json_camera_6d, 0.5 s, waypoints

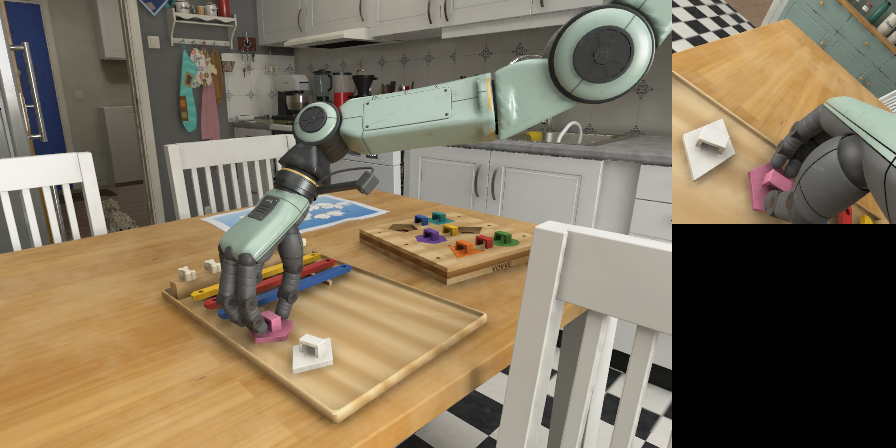R -91 121 611, 2 96 28, -73 20 -65, 25, tips 19 34 148, 31 78 150, 9 79 149, -13 49 80. Camera 321, -2 -96 -28
{"arm": {"position": [-0.091, 0.121, 0.611], "rotation": [0.684, 0.193, -0.704, -0.729, 0.204, -0.653], "gripper": 0.025, "thumb": [0.019, 0.034, 0.148], "index": [0.031, 0.078, 0.150], "middle": [0.009, 0.079, 0.149], "ring": [-0.013, 0.049, 0.080]}}

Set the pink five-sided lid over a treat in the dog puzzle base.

{"arm": {"position": [-0.091, 0.120, 0.611], "rotation": [0.689, 0.191, -0.699, -0.725, 0.205, -0.657], "gripper": 0.009, "thumb": [0.020, 0.040, 0.148], "index": [0.031, 0.067, 0.150], "middle": [0.009, 0.071, 0.149], "ring": [-0.013, 0.049, 0.080]}}
